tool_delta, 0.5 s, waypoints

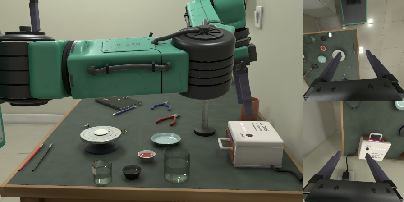R 215 240 767, 22 98 -1, 7 0 100, 80. L -313 97 810, 0 100 0, -100 0 6, 80. Camera 427, 0 29 96, 100 1 0

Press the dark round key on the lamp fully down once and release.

done
